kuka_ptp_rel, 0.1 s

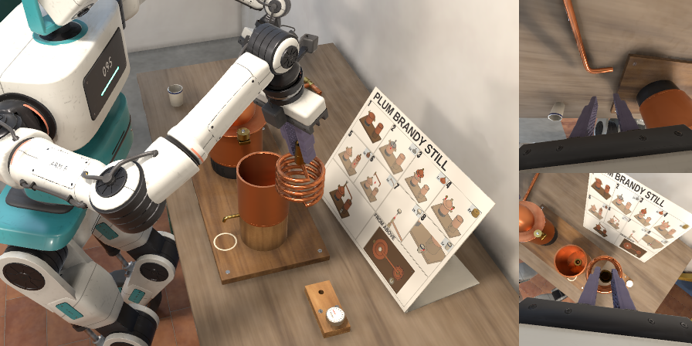R joints 100 30 -71 81 -84 97 -1, 545 -108 351, 18 25 -95, 82 -58 0, 24. L joints 89 78 -104 91 -67 93 -129, 324 411 104, -37 -32 -87, 65 -76 0, 35. Torso joints 307. Base. Camera 601 -937 1053, -12 73 -67, 99 15 -1

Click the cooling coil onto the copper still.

R: PTP_REL {A1 0.92, A2 -0.38, A3 0.64, A4 2.89, A5 1.13, A6 0.64, A7 3.71}
R: GRIP(0.0)
